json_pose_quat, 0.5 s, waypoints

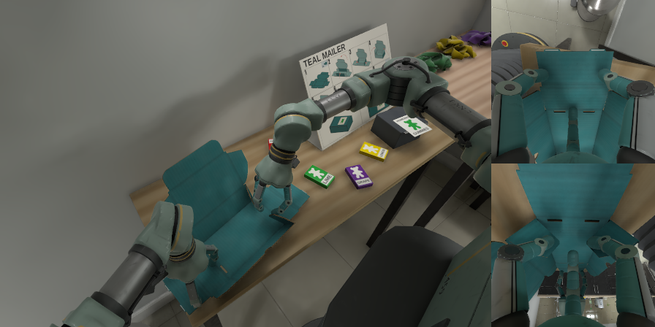R 474 -51 59, -1 43 -90, -87 44 22, 36, tips 0 -41 146, 31 16 147, -2 1 145. L 474 182 18, 0 0 -100, 87 49 0, 86, tips 0 51 147, 44 -26 147, -44 -25 147. Base. Camera 200 252 675, 49 -46 -74, -71 -70 -4
{"right": {"position": [0.474, -0.051, 0.059], "rotation": [0.106, -0.495, 0.841, 0.193], "gripper": 0.036, "thumb": [0.000, -0.041, 0.146], "index": [0.031, 0.016, 0.147], "middle": [-0.002, 0.001, 0.145]}, "left": {"position": [0.474, 0.182, 0.018], "rotation": [0.001, -0.506, -0.862, 0.002], "gripper": 0.086, "thumb": [0.000, 0.051, 0.147], "index": [0.044, -0.026, 0.147], "middle": [-0.044, -0.025, 0.147]}, "base": [0.000, 0.000, 0.000]}

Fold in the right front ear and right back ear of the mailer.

{"right": {"position": [0.474, -0.014, 0.034], "rotation": [0.045, -0.505, 0.858, 0.076], "gripper": 0.142, "thumb": [0.000, -0.090, 0.141], "index": [0.073, 0.044, 0.141], "middle": [-0.056, 0.032, 0.147]}, "left": {"position": [0.474, 0.183, 0.009], "rotation": [0.000, -0.505, -0.863, -0.004], "gripper": 0.088, "index": [0.042, -0.025, 0.147], "middle": [-0.051, -0.025, 0.147]}}
